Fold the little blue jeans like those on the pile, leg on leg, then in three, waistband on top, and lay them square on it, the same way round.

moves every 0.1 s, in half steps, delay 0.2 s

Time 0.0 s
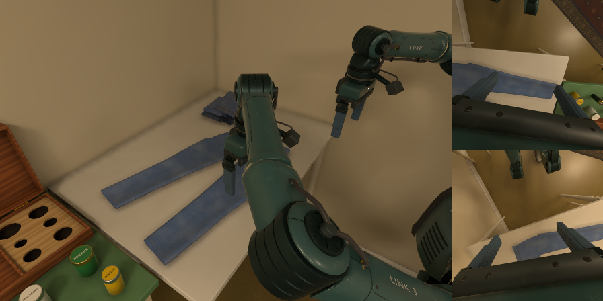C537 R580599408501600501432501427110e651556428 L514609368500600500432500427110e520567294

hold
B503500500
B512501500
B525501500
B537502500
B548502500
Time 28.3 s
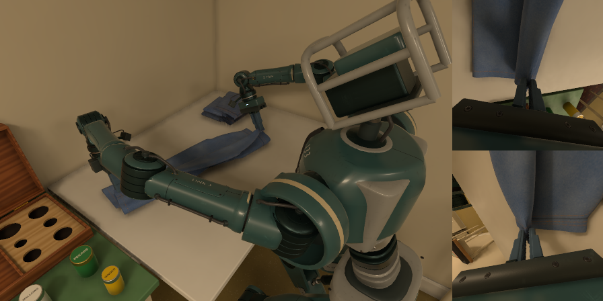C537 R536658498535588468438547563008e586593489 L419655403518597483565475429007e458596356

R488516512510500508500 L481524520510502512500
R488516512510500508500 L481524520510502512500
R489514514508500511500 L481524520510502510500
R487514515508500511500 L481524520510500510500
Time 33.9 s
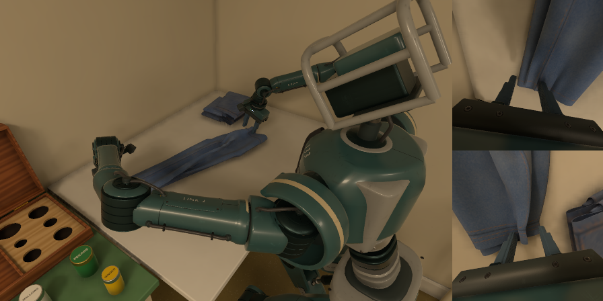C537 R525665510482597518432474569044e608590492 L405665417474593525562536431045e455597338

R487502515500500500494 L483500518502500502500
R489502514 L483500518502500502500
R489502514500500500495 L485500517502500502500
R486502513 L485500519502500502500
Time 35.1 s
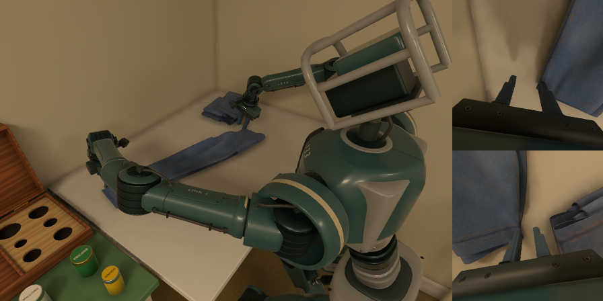C537 R518666517481597517432474569024e599592492 L396665427471592528561540432045e456602352

hold
R500498500
R500494500500498500500 L500496500500502500500
R502488498500496498500 L502488498498504500500
R503478495499492496500 L505478495496508499500
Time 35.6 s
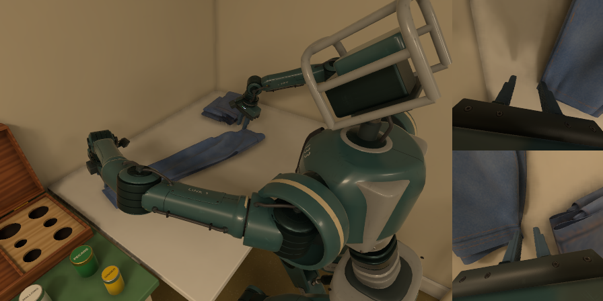C537 R518666517481597517432474569024e599592492 L396665427470591527561540431045e456602352

R503468493499488496500 L509470492492512500500
R503456493499484494500 L510462490490516500500
R504450491498478492500 L512456490490520500500
R504446489500472492500 L516454487487526498500
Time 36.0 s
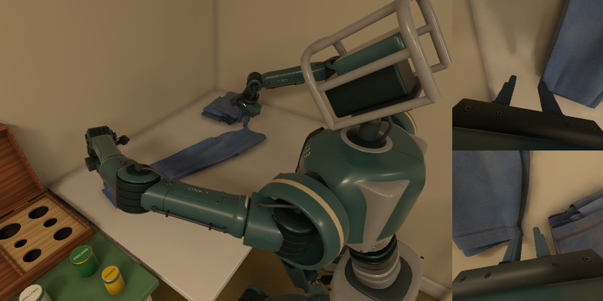C537 R518661516483597516427477564024e600590492 L397660426472593526556537426045e456598351

R506446489500468492503e503472493 L517454484485532499500
R506452489500464492500 L515458485485536499500
R506460489500462492503 L515466485485536499500
R506470489500462492500 L516476487485536499500
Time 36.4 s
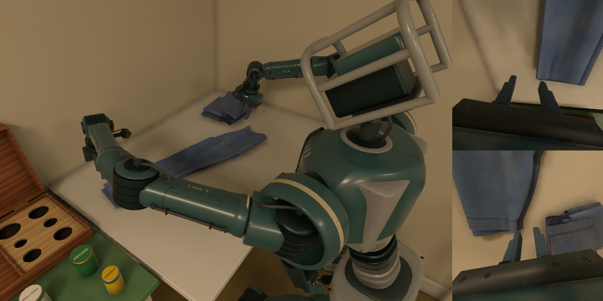C537 R519651514485598513416481550026e601586491 L400651423477595523543531415045e457595350

R506476491500464492503 L514482487486536501503
R508482490502462491500 L512486488486538501500
R506486491502462491503 L512492488485538499500
R506490491500462492500 L514494487485536499500
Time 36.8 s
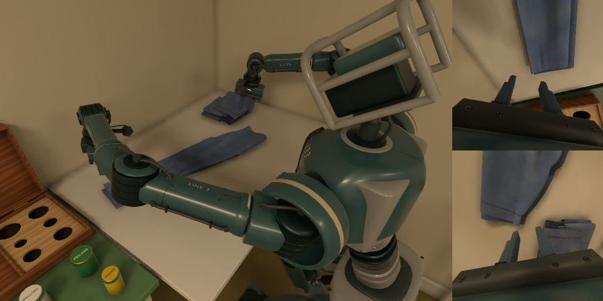C537 R521644512488599510404486526032e601584490 L403645420482597518518521404048e457592349

R507492493498464492500 L512496488485536499500
R506492491499462494500 L512496488489538498500
R506490491499462494505 L512496490491538496503
R508488490499462494500 L512494488491538496500
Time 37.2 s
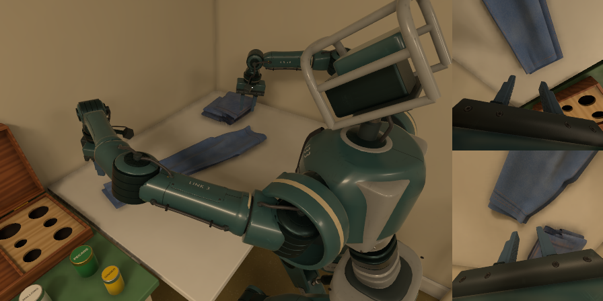C537 R522641510492599507400492498035e601583490 L406644417487598512492511401048e457591350

R508488490499462494503 L512492490491538496500
R506488491499462494500 L512492490491538496500
R506486491499462494503e499490496 L510490490491538496500
R506486491497462496500 L510490490491538496500
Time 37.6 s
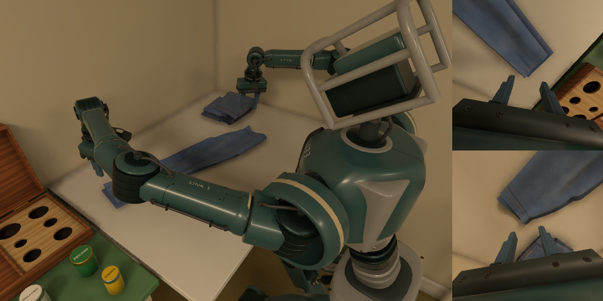C537 R524639508494600504404496471043e601583490 L408643415493599509465506407051e457591350

R508486490497464496503 L510490488493536497503
R507488493499468496500 L508492490493532497500
R505490493499472496503 L506494491493526497500
R503492495499478496500 L505494493495522497500
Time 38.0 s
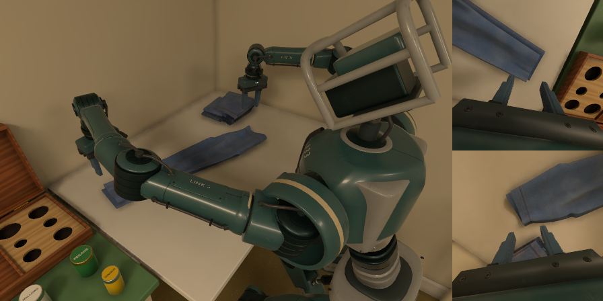C537 R525636506497600501417498444049e601582490 L411640413498600504438502421054e458590351

R504494497499484496503 L505494495496516499500
R504494497500490498500 L504496497498510498500
R502496498500494500500 L502500498498508500500
R500498498500496500500 L500500498500504500500
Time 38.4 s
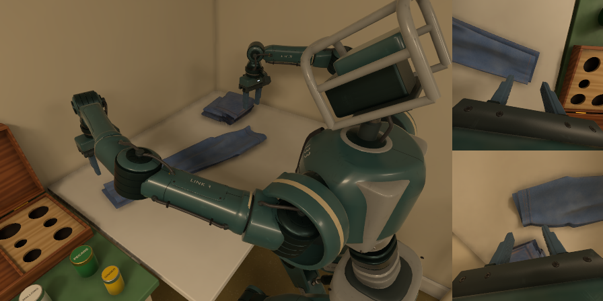C537 R526634505500600501427500432055e601582490 L412639411500600501428500431054e458590352

hold
hold
hold
L500506502
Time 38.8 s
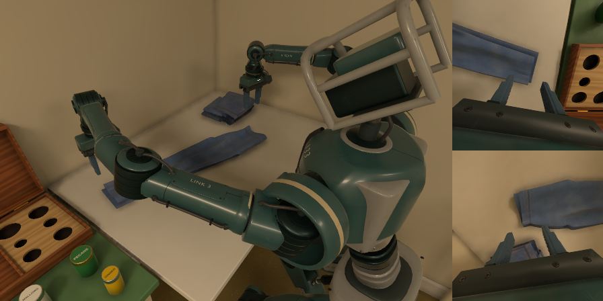C537 R526634505500600501428500430055e601582490 L412639411500600500426500433054e458590352

L501514504
L499526506502498498500e500504508
L498534509e500510510
L496542511504498497500
L498548511504498497500
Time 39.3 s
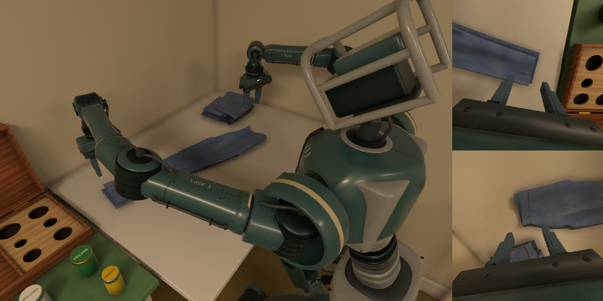C537 R526634505500600501428500430055e601582490 L412643412501600501427501432054e458591353

L498548509504496497500
L498548509502496498500
L498548509502498498500
L499548506
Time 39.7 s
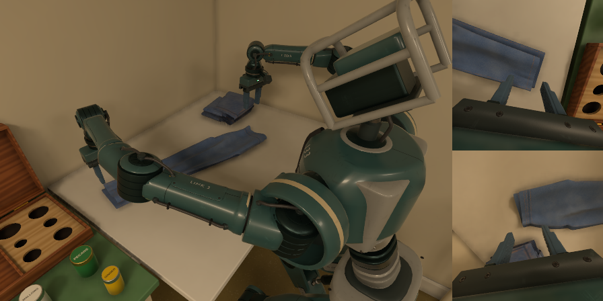C537 R526634505500600501428500430055e601582490 L411652414503600503428504431054e458597355

L498544502
L500540502
L500530502
L500518500e498516500
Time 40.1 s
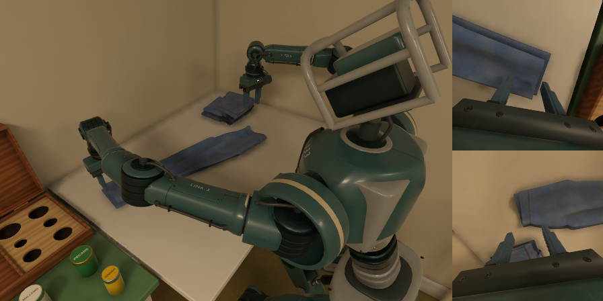C537 R526634505500600501428500430055e601582490 L411661415504600504428505430054e458600356

L500508500e499514496
Le500504498
L500500500
hold
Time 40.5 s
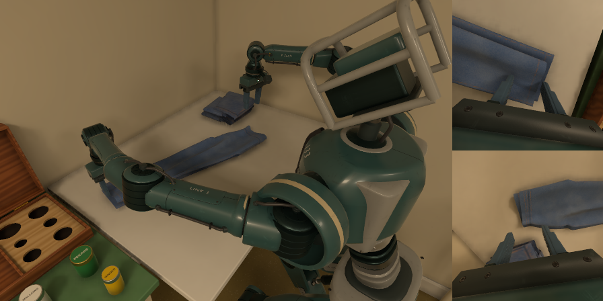C537 R526634505500600501428500430055e601582490 L411666415504600504428505430054e457604356

hold
L500504500
L500506500
L500506500
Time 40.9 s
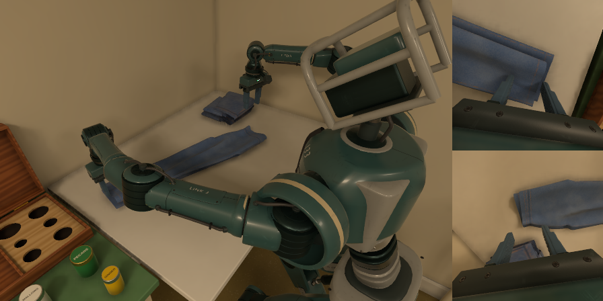C537 R526634505500600501428500430055e601582490 L411666415504600504428505430054e458604356

L500506500
L500508500
L500508500
L500508502
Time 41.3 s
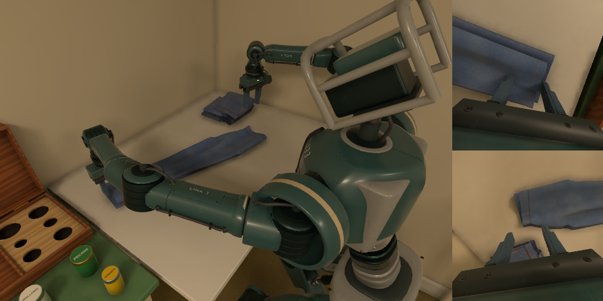C537 R526634505500600501428500430055e601582490 L411667415504600504428505430054e458604356

L500506502
L500506500
L500506498
L500506500
